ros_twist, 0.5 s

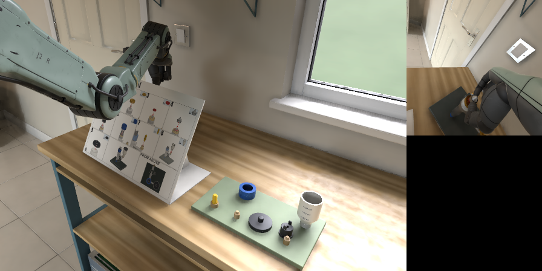R 722 428 171, 3 4 -100, 70 72 5, 10, tips 24 35 128, 24 75 131, 8 54 84, -13 50 75. Camera 85 -442 565, 62 61 -49, 71 -71 2

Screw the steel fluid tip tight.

twist: {linear: {x: 0.000, y: 0.000, z: 0.000}, angular: {x: 0.00, y: 0.00, z: 0.00}}
gripper: {position: 0.002}
thumb: {thumb_x: -0.029, thumb_y: 0.011, thumb_z: 0.000}
index: {index_x: 0.025, index_y: -0.015, index_z: -0.002}
middle: {middle_x: 0.000, middle_y: 0.000, middle_z: 0.000}
ring: {ring_x: 0.000, ring_y: 0.000, ring_z: 0.000}
